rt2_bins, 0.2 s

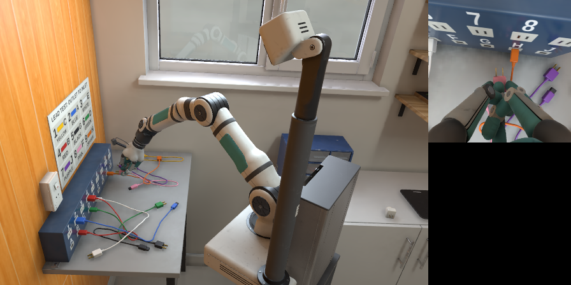R 786 14 71, 35 35 -87, -9 -91 -40, 17, tips 0 24 108, -22 9 82, 13 11 145, 4 -7 129, -15 -8 145. Base. Camera -285 824 944, 51 -71 -48, -80 -60 5

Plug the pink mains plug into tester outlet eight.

0 137 117 156 126 131 109 232 128 128 128 128 128 128 128 128 128 128 128 128 128 128 128 128 128 128
